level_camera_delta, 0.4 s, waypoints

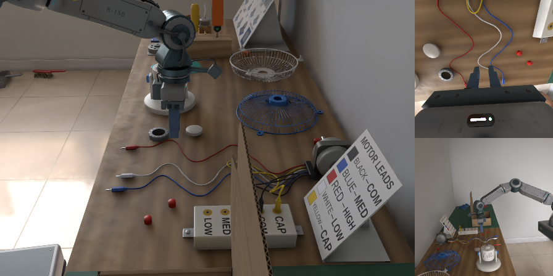R -78 481 783, -4 100 -7, 0 -7 -100, 20. Camera 589, 0 54 84, 100 1 0

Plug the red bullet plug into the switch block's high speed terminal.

R428526579502491552500
